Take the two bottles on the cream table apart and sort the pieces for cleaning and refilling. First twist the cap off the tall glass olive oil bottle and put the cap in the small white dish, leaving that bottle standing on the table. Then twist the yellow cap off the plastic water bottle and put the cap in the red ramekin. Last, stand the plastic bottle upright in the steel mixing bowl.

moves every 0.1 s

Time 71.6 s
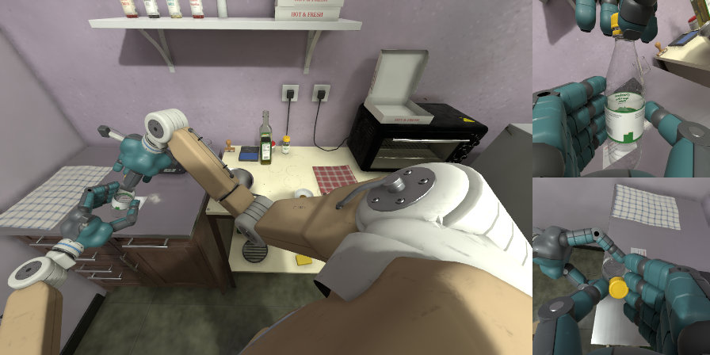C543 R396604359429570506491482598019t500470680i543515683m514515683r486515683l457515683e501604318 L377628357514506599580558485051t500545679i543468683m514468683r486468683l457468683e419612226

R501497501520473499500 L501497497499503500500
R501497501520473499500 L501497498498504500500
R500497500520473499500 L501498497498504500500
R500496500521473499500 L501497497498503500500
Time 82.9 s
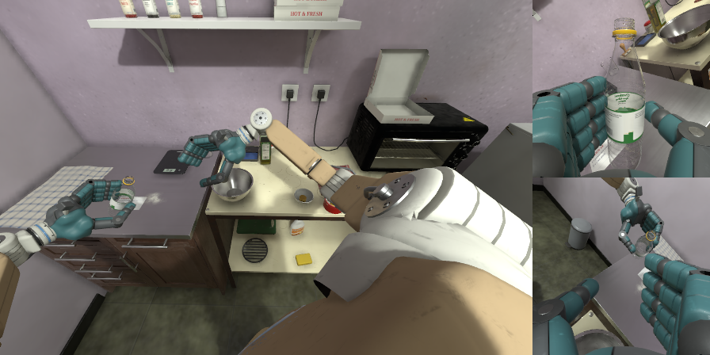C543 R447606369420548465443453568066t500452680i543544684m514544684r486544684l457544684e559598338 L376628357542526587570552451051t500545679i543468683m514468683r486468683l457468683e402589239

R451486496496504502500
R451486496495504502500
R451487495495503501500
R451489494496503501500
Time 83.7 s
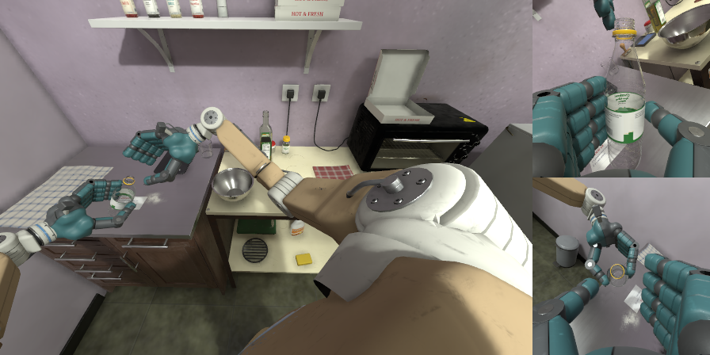C543 R406600365416542466449461577066t500452680i543544684m514544684r486544684l457544684e522599336 L376628358542526587570552451051t500545679i543468683m514468683r486468683l457468683e403590239

R493503495
hold
hold
hold
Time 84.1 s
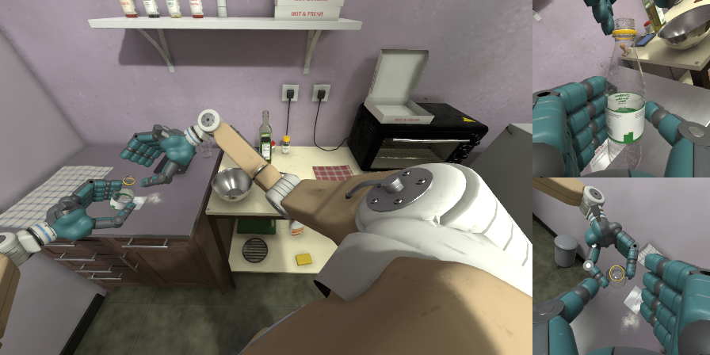C543 R405601364416542466450461577066t500452680i543544684m514544684r486544684l457544684e520599334 L376628358542526587570552451051t500545679i543468683m514468683r486468683l457468683e403590239

R498500496501501498500t500503500i500497500m500497500r500497500l500497500
R493501492503502496500t500505500i500495500m500495500r500495500l500495500
R486504487504503494500i500495500m500495500r500495500l500495500
R481507485504504493500t500505500i500495500m500495500r500495500l500495500
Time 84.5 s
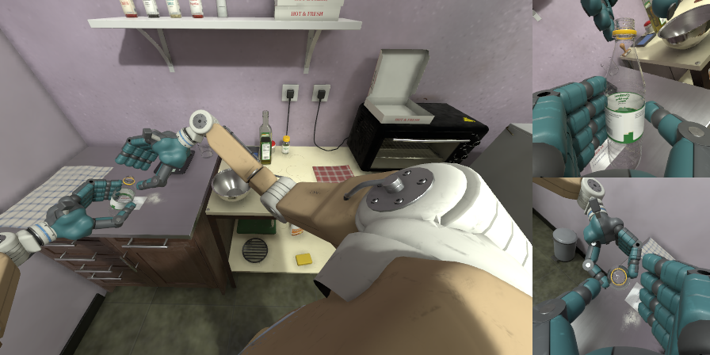C543 R401603361418549471450461577059t500455681i543540684m514540684r486540684l457540684e517600332 L376628358542526587570552451051t500545679i543468683m514468683r486468683l457468683e402590239

R481508487503503495500t500505500i500494500m500494500r500494500l500494500
R485506491t500505500i500494500m500494500r500494500l500494500
R492503497t500505500i500494500m500494500r500494500l500494500
R498499500t500505500i500494500m500494500r500494500l500494500
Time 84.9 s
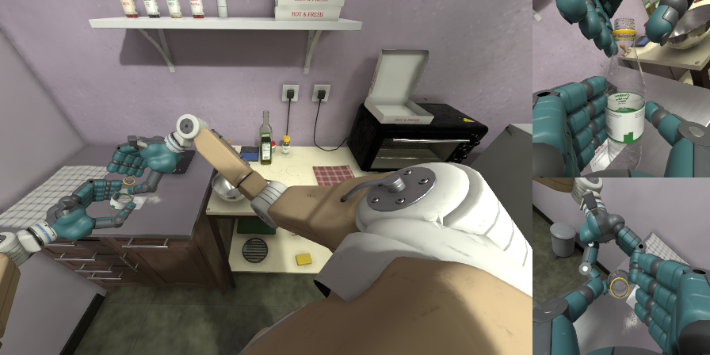C543 R395606359419552473450461577049t500459681i543534684m514534684r486534684l457534684e511601329 L376628358542526587570552451051t500545679i543468683m514468683r486468683l457468683e403590239

R501497501t500505500i500494500m500494500r500494500l500494500
Rt500506500i500494500m500494500r500494500l500494500
Rt500506500i500494500m500494500r500494500l500494500
R501498499t500506500i500494500m500494500r500494500l500494500
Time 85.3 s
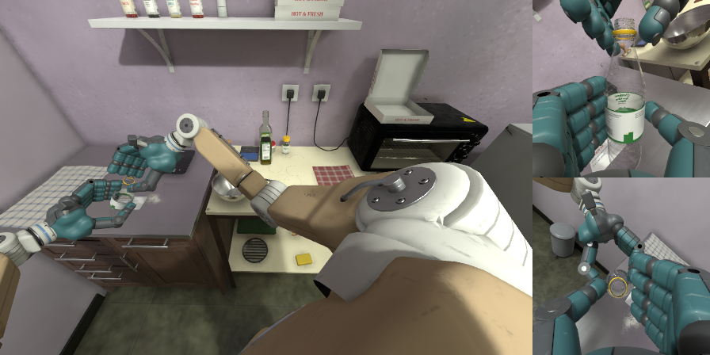C543 R395606359419552473450461577037t500464681i543527684m514527684r486527684l457527684e510600329 L376628358542526587570552451051t500545679i543468683m514468683r486468683l457468683e403590239

Rt500506500i500494500m500494500r500494500l500494500
Rt500506500i500494500m500494500r500494500l500494500
Rt500506500i500494500m500494500r500494500l500494500
Rt500506500i500494500m500494500r500494500l500494500
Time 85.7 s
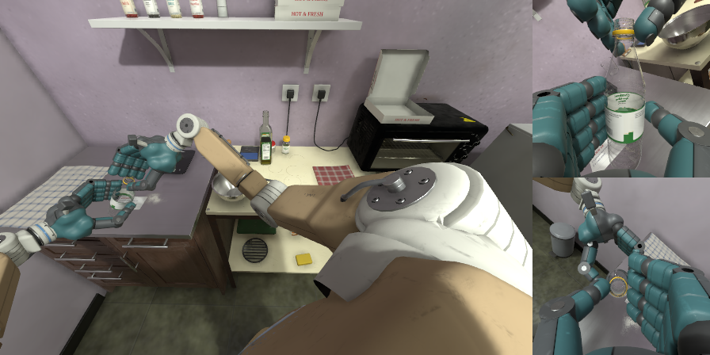C543 R395606359419552473450461577023t500470681i543520684m514520684r486520684l457520684e511600329 L376628358542526587570552451051t500545679i543468683m514468683r486468683l457468683e403590239

Rt500500499i500494500m500494500r500494500l500494500
Rt500499500i500494500m500494500r500494500l500494500
Ri500494500m500494500r500494500l500494500
Ri500494500m500494500r500499500l500494500
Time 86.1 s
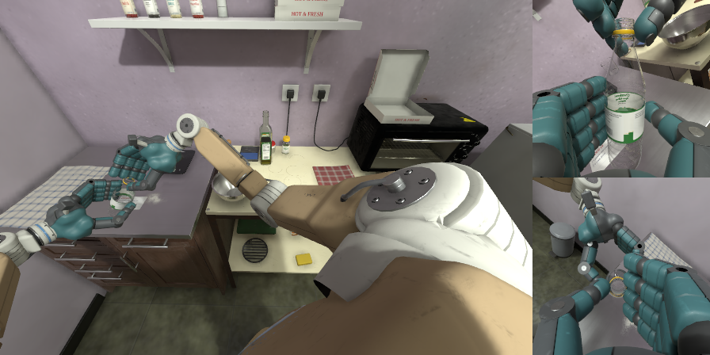C543 R395606359419552473450461577018t500470681i543513684m514513684r486513684l457513684e511600329 L376628358542526587570552451051t500545679i543468683m514468683r486468683l457468683e403590239

Ri500494500m500494500l500494500
Rt500504499i500498499m500499499r500499499l500498499
Rt500510497i500497498m500497498r500497498l500497498
Rt500515495i500495497m500496497r500496497l500495497
Rt500515495m500495498r500495498
hold
Rm500495498r500495498
Lt500480496i500508498m500508498r500508498l500508498
L503496495t500492499i500503499m500503499r500503499l500503499
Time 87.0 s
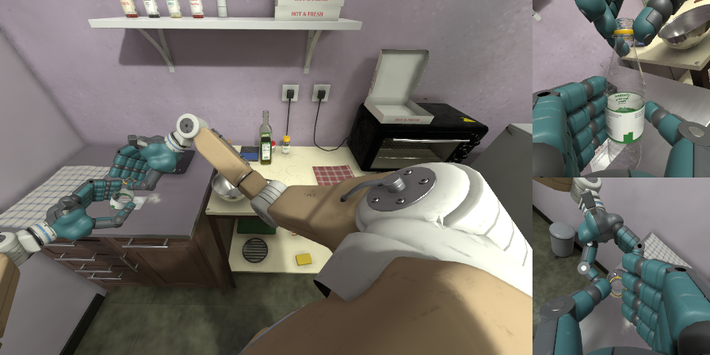C543 R395606359419552474450461577014t500472680i543512683m514512683r486512683l457512683e511600329 L376628358542526587570552451051t500545679i543468683m514468683r486468683l457469683e403590239

L503496494t500501500i500499500m500499500r500499500l500499500
L504496493t500501500i500499500m500499500r500499500l500499500
L505497493t500501500i500498500m500498500r500498500l500498500
L505498494t500501500i500498500m500498500r500498500l500498500
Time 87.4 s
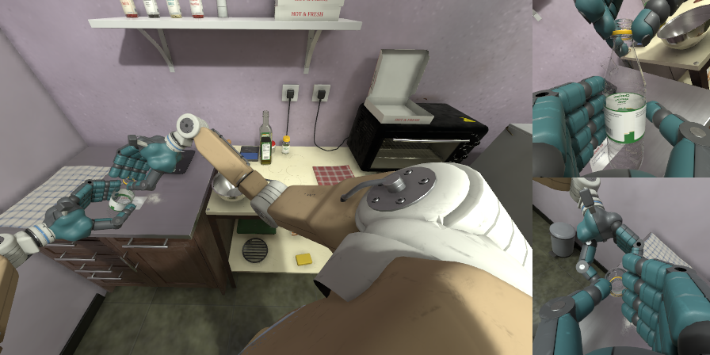C543 R395606359419552473450461577015t500471680i543512683m514512683r486512683l457512683e511600329 L376628356542526587570552451057t500548680i543465683m514465683r486465683l457465683e403592237

R500498499 L505498494t500504500i500494500m500494500r500494500l500495500
Rt500511497 L502497491t500511500i500484500m500484500r500484500l500486500
Rt500509498i500496499m500496499r500496499l500496499 L499494486t500519500i500475499m500475499r500481500l500481500
L494492478i500475499m500477499r500481500l500481500
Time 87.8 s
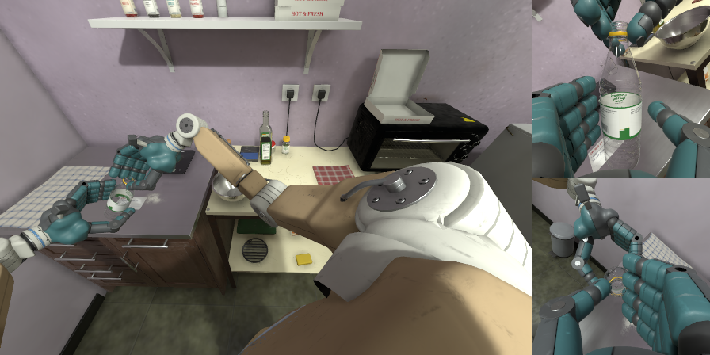C543 R395606359419552473450461577015t500471680i543513684m514513684r486513684l457513684e510600329 L376627353542526587570552451083t500558680i543449683m514449683r486449683l457449683e403595234

L490490472t500510500i500487500m500487500
Rm500495498r500495498 L488489470t500502500i500495500m500495500
L489489471t500498500
L492491477
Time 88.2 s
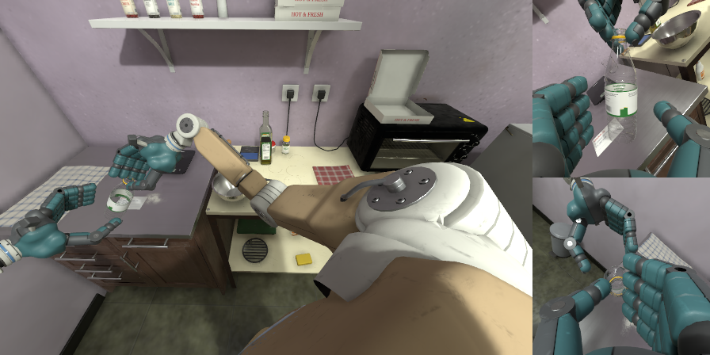C543 R395606360419552473450461577016t500471680i543513684m514513684r486513684l457513684e510600329 L370624341541526587570552451097t500564680i543441683m514441683r486441683l457441683e401600224

L495494484
L499496492
L501497496
R502498499
hold
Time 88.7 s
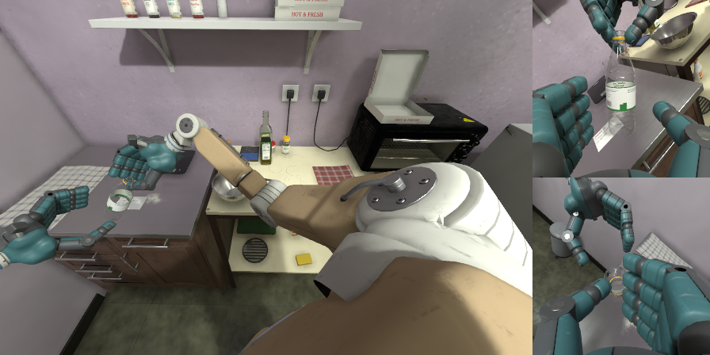C543 R395606359419552473450461577016t500471680i543513684m514513684r486513684l457513684e510600329 L369623338542526587570552451096t500563680i543441683m514441683r486441683l457441683e400600221

R502498499
R505496502500501498500
R510494505500502495500
R517490509500503492500
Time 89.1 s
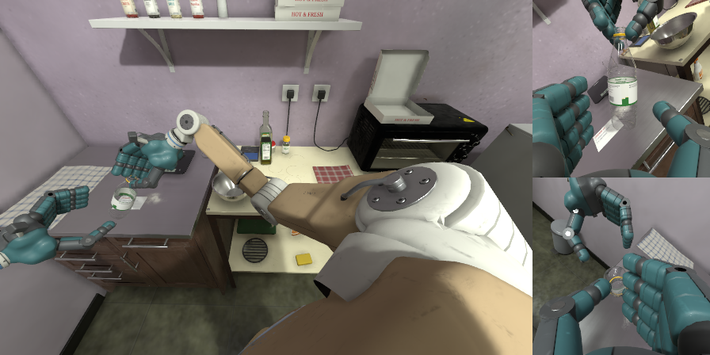C543 R398605361421556475449464578016t500471680i543513684m514513684r486513684l457513684e511599330 L369623338542526587570552451096t500563680i543441683m514441683r486441683l457441683e400600221

R523488513499504489500t500510497i500495498l500495498
R529485517499505486500t500511497m500494498r500494498
R534483519498507485500t500513496i500494497m500493497r500493497l500494497
R537480521498508485500
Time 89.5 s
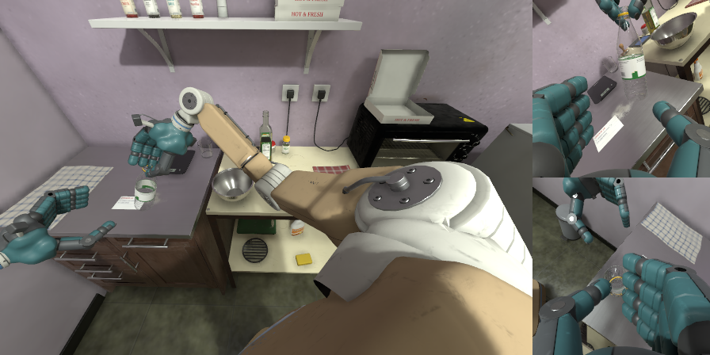C543 R410599369432571481451476584015t500471680i543512684m514512684r486512684l457512684e513593337 L369623338542526587570552451096t500563680i543441683m514441683r486441683l457441683e400600221

R540481521498509486500
R541480521498510488500i500494498
R542480521499510490500
R541479521499510492500
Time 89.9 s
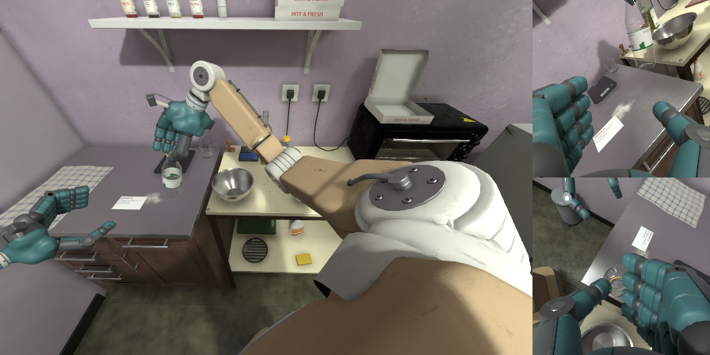C543 R428591379443581488460485591015t500471680i543512683m514512683r486512683l457512683e520585345 L369623338542526587570552451096t500563680i543441683m514441683r486441683l457441683e400600221

R541479521498510494500
R542480521498511495500
R542480520499511496500
R542480519499511496500
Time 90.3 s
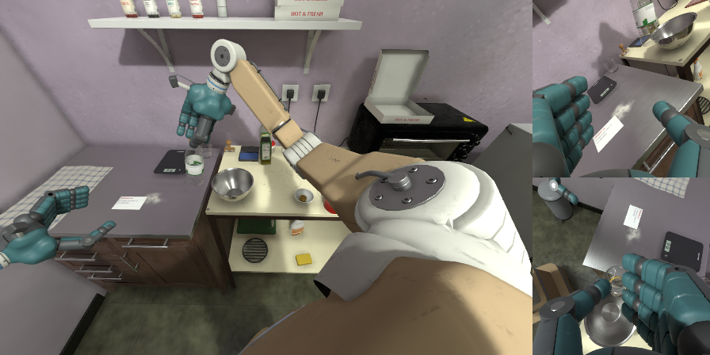C543 R446583389447585496475490596015t500471680i543512683m514512683r486512683l457512683e532578352 L369623338542526587570552451096t500563680i543441683m514441683r486441683l457441683e400600221

R542480518499511496500
R542483515498510493500
R540490512497510489500
R530508508498508490500
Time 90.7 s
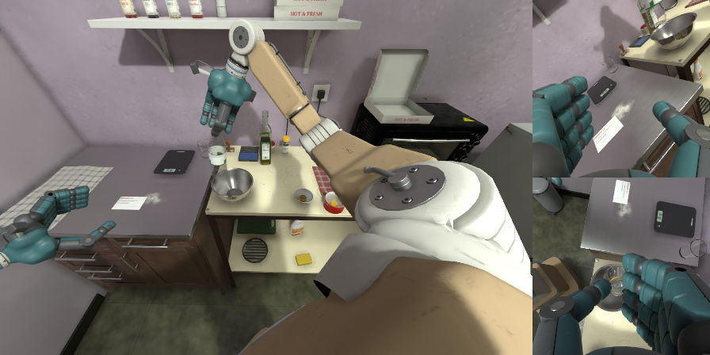C543 R461578396456590500488494599015t500471680i543512683m514512683r486512683l457512683e543570356 L368623338542526587569552451096t500563680i543441683m514441683r486441683l457441683e399600221

R519529504499505492500
R510538501499503495500t500512496i500495498m500495498r500495498l500495498
R503533499t500509498i500496499m500496499r500496499l500496499
R501525497t500511497m500495498r500495498
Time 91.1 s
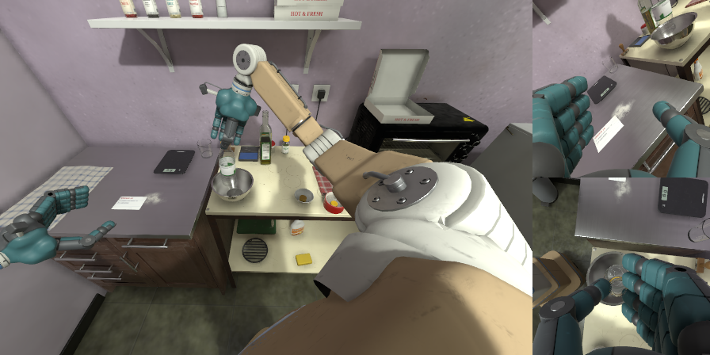C543 R467594397462593500493497600015t500471680i543512684m514512684r486512684l457512684e546576353 L368623338542526587570552451096t500563680i543441683m514441683r486441683l457441683e399600221

R501518497t500510497
R501508497t500509497m500495498r500495498
hold
R500498498
hold
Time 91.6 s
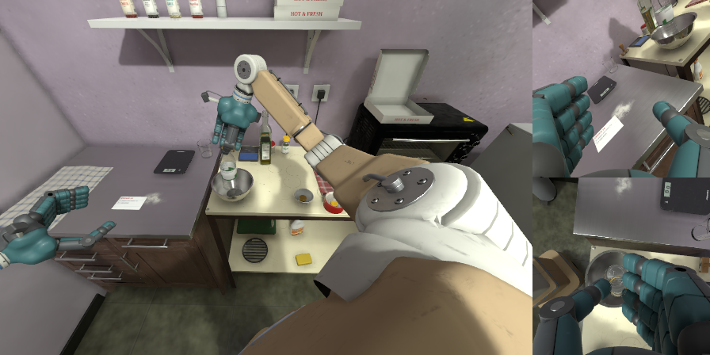C543 R467598397462593501493496600016t500471680i543513684m514513684r486513684l457512684e547580352 L368623338542526587570552451096t500563680i543441683m514441683r486441683l457441683e399600221

hold
hold
R500497498
R499497497
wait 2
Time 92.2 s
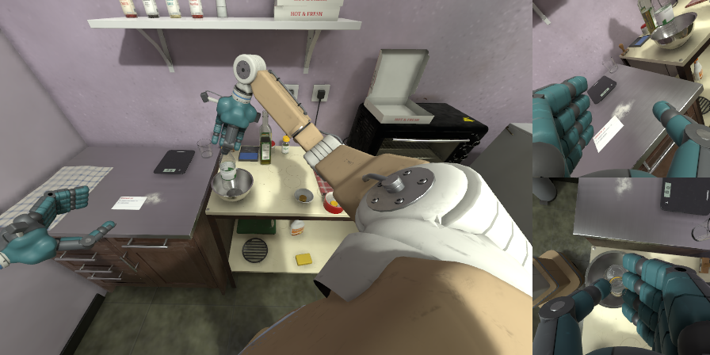C543 R467598397462593501493496600016t500471680i543513684m514513684r486513684l457512684e547580352 L368623338542526587570552451096t500563680i543441683m514441683r486441683l457441683e399600221

hold
R503504496500500499500
R504512494500500498500
R505520493500500497500
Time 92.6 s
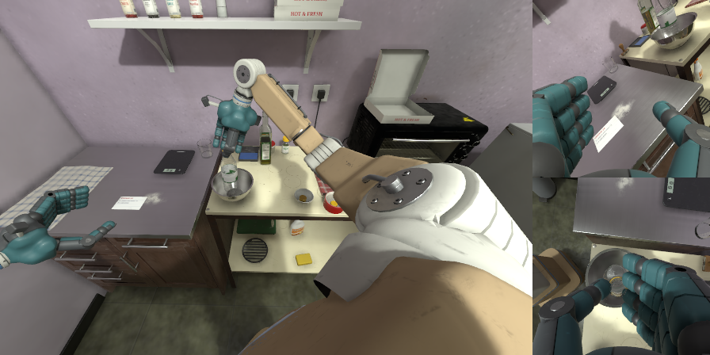C543 R468602396464593501493497600016t500471680i543513684m514513684r486513684l457512684e547581351 L368623338542526587570552451096t500563680i543441683m514441683r486441683l457441683e399600221

R505524493501500497500
R503520495
R501514497
R501505498500500500500t500510498i500495498
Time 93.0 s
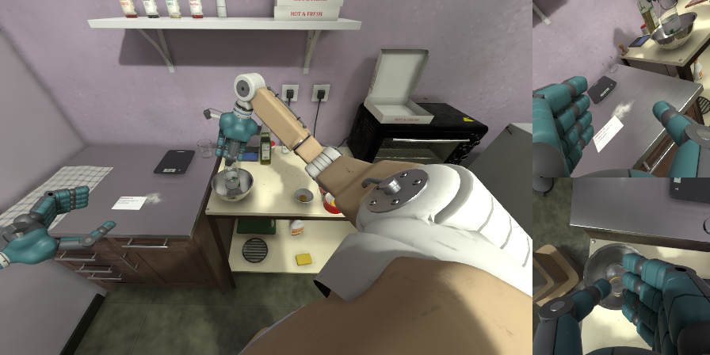C543 R468609395466594501492496600015t500471680i543512684m514512684r486512684l457512684e548587348 L368623338542526587570552451096t500563680i543441683m514441683r486441683l457441683e399600221

hold
R501502499t500511497m500494498r500494498l500495498
Rt500512497i500494498l500494498
Rt500510497i500496498m500495498r500495498l500496498
R502500499t500503499i500499499m500499499r500499499l500499499
